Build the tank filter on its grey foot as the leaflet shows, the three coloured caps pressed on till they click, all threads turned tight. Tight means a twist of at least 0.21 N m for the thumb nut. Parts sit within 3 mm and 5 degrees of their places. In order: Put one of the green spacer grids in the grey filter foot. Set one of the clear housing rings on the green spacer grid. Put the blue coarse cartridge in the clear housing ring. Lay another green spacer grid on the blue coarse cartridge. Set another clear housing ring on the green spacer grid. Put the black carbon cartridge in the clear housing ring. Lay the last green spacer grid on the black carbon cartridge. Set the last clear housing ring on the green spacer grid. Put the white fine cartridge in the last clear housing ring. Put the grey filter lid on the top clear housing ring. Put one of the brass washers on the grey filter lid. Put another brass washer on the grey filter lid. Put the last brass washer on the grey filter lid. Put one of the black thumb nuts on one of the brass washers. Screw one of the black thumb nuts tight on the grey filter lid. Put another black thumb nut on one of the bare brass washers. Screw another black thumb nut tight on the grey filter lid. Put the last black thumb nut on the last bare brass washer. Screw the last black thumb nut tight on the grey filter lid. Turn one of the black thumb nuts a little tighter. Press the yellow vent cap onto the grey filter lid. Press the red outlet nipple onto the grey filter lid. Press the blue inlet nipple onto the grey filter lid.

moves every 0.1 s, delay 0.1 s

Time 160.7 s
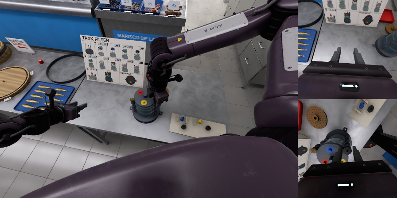C558 R509635325500600500547500412033e575531321 L416635323514570570598499481040e370552216 E483558

R501499499500441500500e494489499
R502500499500441501500
R501499500500442501500e498497500
R501499499500441500500
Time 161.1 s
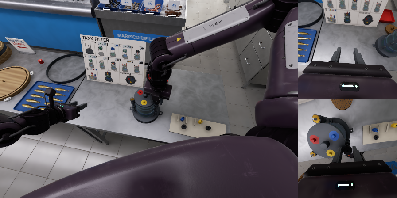C558 R509635325500600500598500482033e573527320 L416635323514570570598499481040e370552216 E483558

R502500499501441500500
R501500499500441501500e501503500
R501499499500441500500
R502499499500441500500e501504501
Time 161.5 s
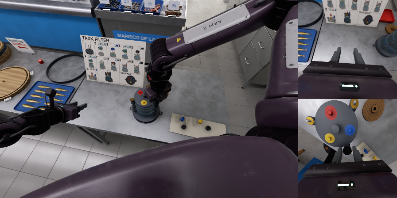C558 R509635325500600500576500566033e572526320 L416635323514570570598499481040e370552216 E483558

R501499499500442500500
R501500499500441500500e498499501
R501499500500441500500e500502501
R501500499500445500485
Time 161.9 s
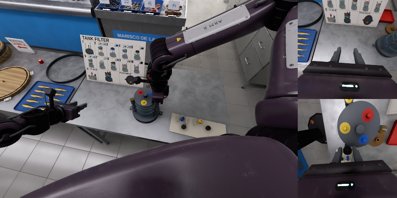C558 R509635325500600500496500600033e572526320 L416635323514570570598499481040e370552216 E483558

R501500499500461500500
hold
R501499499500517500500
R501500500500545501500
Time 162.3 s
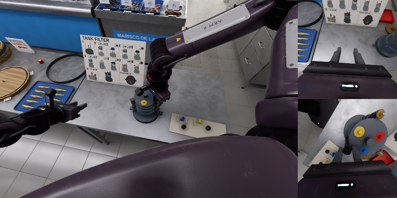C558 R509635325500600500442500582027e572526320 L416635323514570570598499481040e370552216 E483558

R501500499500557501500
R501500499500559500500e503509502
R501500499500559500500
R501500499500559500500
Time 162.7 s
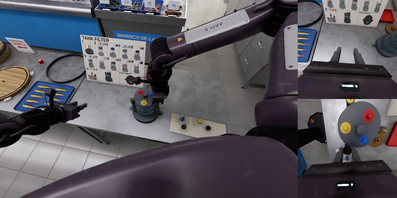C558 R509635325500600500516500599026e574530320 L416635323514570570598499481040e370552216 E483558

R501500499500559500500
R501500499500559500500e501509502
R501500499500559500500
R501500499500559500490
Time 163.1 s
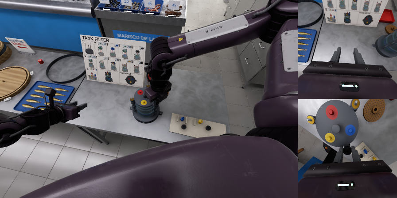C558 R509635325500600500587500549026e576534321 L416635323514570570598499481040e370552216 E483558

R501500499500559500500e501508501
R501500499500559500500
R501500499500559500500e500507501
R500500499500559500500e496499501
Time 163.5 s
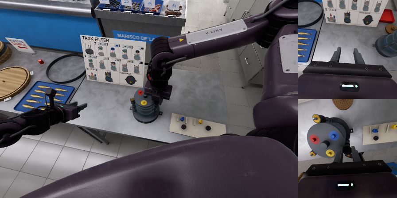C558 R509635325500600500593500462026e578538321 L416635323514570570598499481040e370552216 E483558

R500500499500559500500
R500500499500559500500e499504501
R500500499500559500500e497496500
R500500499500559500500
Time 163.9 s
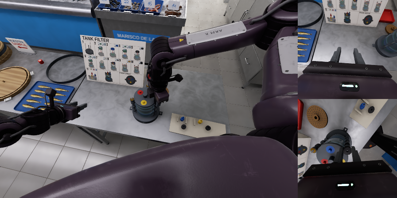C558 R509635325500600500528500404026e578539321 L416635323514570570598499481040e370552216 E483558

R500500499500559500500e500504501
R500500499500558500500e498497501
R500500499500559500500e498497501
R500500499500556500510
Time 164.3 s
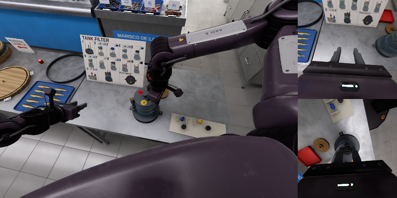C558 R509635325500600500443500418026e577538321 L416635323514570570598499481040e369552216 E483558

R500500500500539500507
R500500500500520500500
R500500500500508500500
R501500499
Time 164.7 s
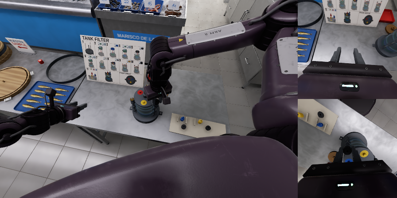C558 R509635325500600500406500465034e577540322 L416635323514570570598499481040e370552216 E483558

hold
hold
hold
hold
hold
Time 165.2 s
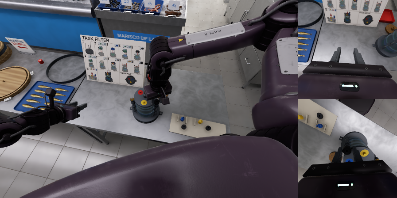C558 R509635325501600500406500466033e578540322 L416635323514570570598499481040e370552216 E483558

R501499499500475501500e498492499
R501499499500450501500
R501499499501442500500
R501499499501441500500e496491500
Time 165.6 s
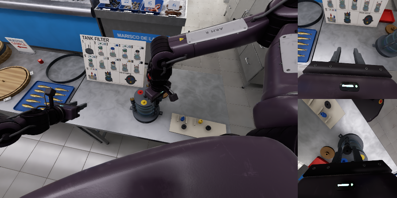C558 R509634325500600500432500427033e577537321 L416634323514570570598499481040e370552216 E483558

R501500499500441500500
R501499500500441500500
R501500499500441500500e495490500
R501499499500441500500
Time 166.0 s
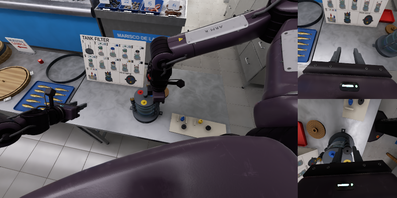C558 R509635325500600500515500401033e576534321 L416635323514570570598499481040e370552216 E483558

R501499499500441500500
R501500499500442500500e494489499
R501500499500441500500
R501499500500441500500
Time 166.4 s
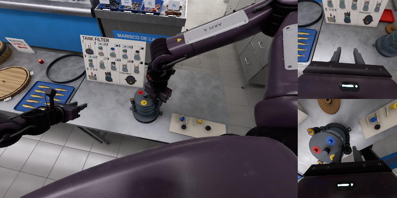C558 R509635325500600500587500450033e574530320 L416635323514571570598499481040e370552216 E483558

R501499499500442500500
R501499499500441501500e499497499
R501499499500441501500
R502500499500441500500e500502501
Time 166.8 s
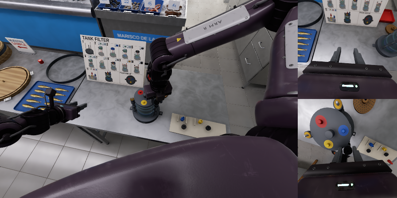C558 R509635325500600500593500537033e572526320 L416635323514570570598499481040e370552216 E483558

R502500499500441500500
R502500499500442500500e500502501
R501499499500441500500e500502501
R501499499500441500500
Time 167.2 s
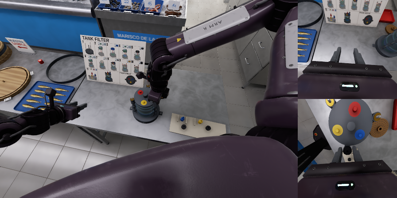C558 R509635325500600500529500596033e572527320 L416635323514570570598499481040e370552216 E483558

R501499500500441500500e499502501
R501500499500444500485
R501500499500462500500
R501499499500484500500
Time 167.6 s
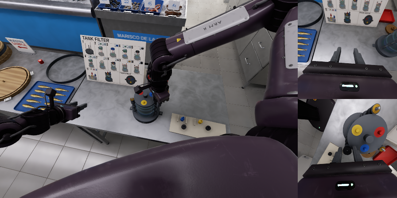C558 R509635325500600500448500586033e572527320 L416635323514570570598499481040e370552216 E483558

R501499499500517500500
R501500500500545501500
R501500500500557501500
R501500499500559500500e503510502
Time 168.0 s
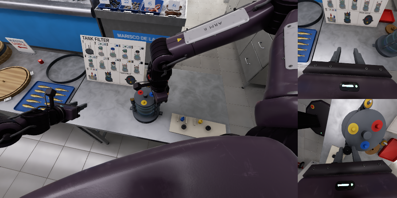C558 R509635325500600500482500598027e573528320 L416635323514570570598499481040e370552216 E483558

R501500499500559500500
R501500499500559500500
R501500499500559500500
R501500499500559500500e501507501
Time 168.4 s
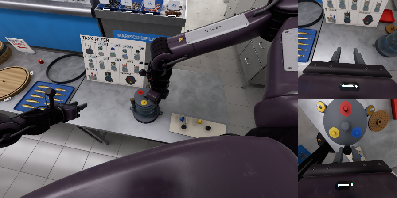C558 R509635325500600500566500575027e576533321 L416635323514570570598499481040e370552216 E483558

R501500499500559500500
R501500499500559500500
R501500499500559500500
R501500499500559500500e500507501
